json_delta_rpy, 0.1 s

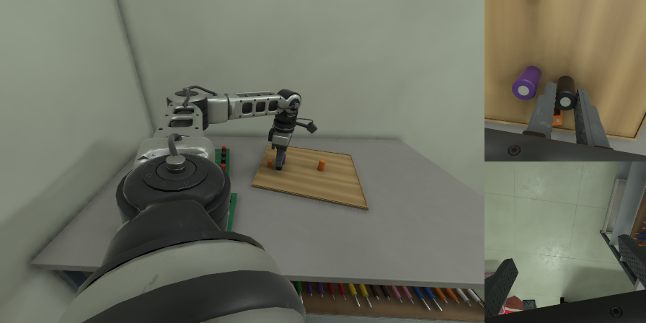R 353 -196 374, 0 0 -100, 0 100 0, 110. L 366 573 43, 0 1 -100, -63 -78 -1, 21. Base. Head 72 33. Camera 68 85 408, 26 79 -55, 95 -31 0

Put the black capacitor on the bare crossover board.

{"left": {"position": {"x": 0.0, "y": -0.1, "z": 8.5}, "grip": 0.00}}
